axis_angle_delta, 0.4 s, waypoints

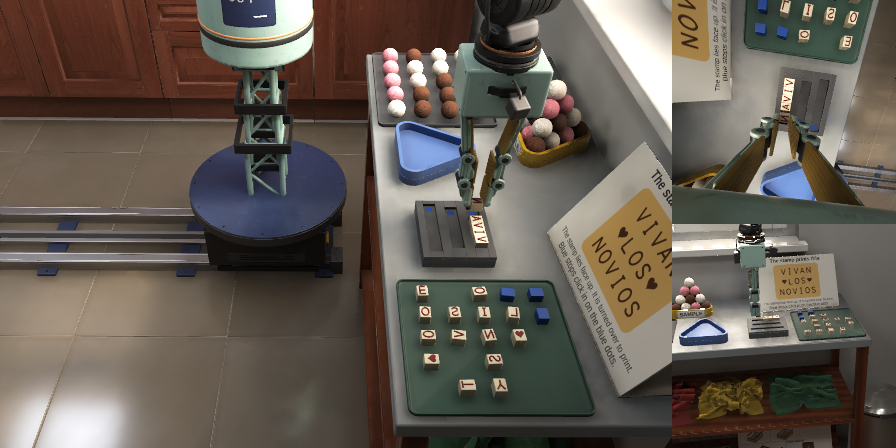R 767 433 75, 1 0 -100, 0 -100 0, 19. Base. Camera 1583 189 751, -73 1 -68, 0 100 1

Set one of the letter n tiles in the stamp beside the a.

position: 0.0 0.0 -0.2; rotation: 0.11 0.99 -0.06 0.3; gripper: 1.0
base: 0.0 0.0 0.0
